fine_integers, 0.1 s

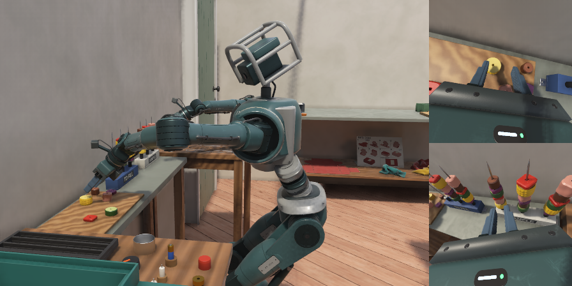R 528 -281 950, 79 35 -50, 41 -91 -1, 16. L 603 258 849, 68 0 -73, 1 -100 0, 49. Base. Camera -26 1418 1264, 17 -96 -21, -99 -17 0
52781,-28108,95008,-24985,-5255,-14347,1634,60309,25753,84902,-29238,-145,-11480,4889,0,0,0

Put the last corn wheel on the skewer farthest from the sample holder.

52777,-28135,95021,-24982,-5257,-14352,1634,61690,27115,84322,-29214,-151,-11513,4889,-23,-7,0
